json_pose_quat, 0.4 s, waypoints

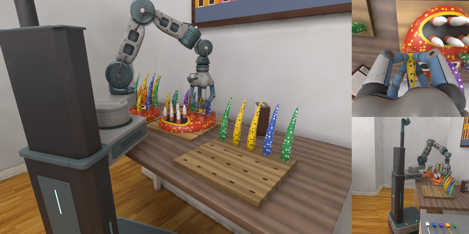R 392 -270 932, 1 2 -100, 91 42 2, 18, tips 0 -18 156, 20 0 156, 0 19 157, -17 0 156. Base. Camera -567 -506 1203, 88 34 -32, 35 -94 -3
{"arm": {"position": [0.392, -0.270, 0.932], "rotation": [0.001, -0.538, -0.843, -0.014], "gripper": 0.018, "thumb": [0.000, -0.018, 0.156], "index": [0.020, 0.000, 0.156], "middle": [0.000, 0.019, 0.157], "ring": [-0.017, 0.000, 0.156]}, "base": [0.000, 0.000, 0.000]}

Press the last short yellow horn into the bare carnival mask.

{"arm": {"position": [0.393, -0.272, 0.918], "rotation": [-0.002, -0.542, -0.841, -0.004], "gripper": 0.004, "thumb": [0.001, 0.002, 0.145], "index": [-0.012, 0.001, 0.135], "middle": [0.002, -0.015, 0.135], "ring": [0.012, 0.001, 0.137]}}
